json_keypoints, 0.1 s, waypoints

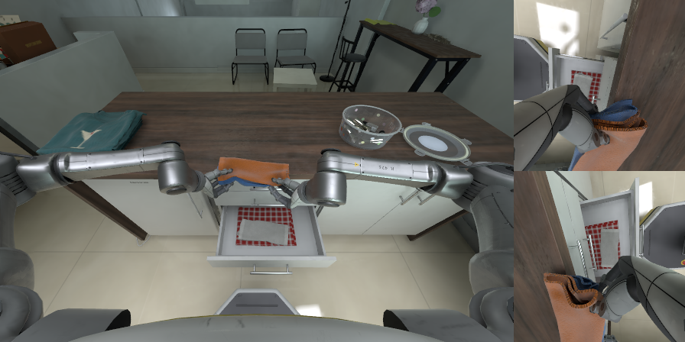R 511 -69 873, 69 68 -24, -17 -17 -97, 6, tips 16 34 135, 26 56 136, 1 56 136, -11 50 131. L 555 109 870, 70 -68 -23, 16 -16 97, 9, tips 15 -30 135, 26 -54 136, 6 -56 137, -11 -53 131. Base. Head 0 49. Camera 134 0 1380, 66 0 -75, 0 -100 0
{"right": {"points": [428.3, -151.1, 902.3, 513.4, -67.1, 885.7, 508.9, -71.5, 860.7], "thumb": [15.8, 34.0, 134.7], "index": [26.4, 55.9, 136.3], "middle": [1.4, 55.9, 136.4], "ring": [-11.4, 49.8, 131.1]}, "left": {"points": [471.0, 190.5, 897.7, 557.5, 107.1, 884.4, 552.9, 111.8, 856.4], "thumb": [15.1, -30.0, 135.2], "index": [25.6, -54.2, 135.8], "middle": [5.7, -55.8, 137.3], "ring": [-10.7, -53.1, 131.5]}, "base": [0.0, 0.0, 0.000], "head": [0.001, 0.849]}

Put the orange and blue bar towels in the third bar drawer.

{"right": {"points": [412.7, -154.8, 911.3, 495.6, -71.3, 885.7, 491.4, -75.4, 866.6], "thumb": [21.7, 78.8, 112.8], "index": [18.5, 30.0, 123.2], "middle": [5.7, 41.0, 128.2], "ring": [-11.1, 50.9, 130.8]}, "left": {"points": [453.2, 186.0, 895.1, 539.3, 103.4, 879.0, 536.1, 106.4, 859.1], "thumb": [22.1, -79.5, 112.1], "index": [17.9, -28.2, 122.8], "middle": [5.3, -40.1, 128.2], "ring": [-10.7, -47.5, 128.7]}, "base": [-0.5, -0.3, 0.000], "head": [0.014, 0.841]}
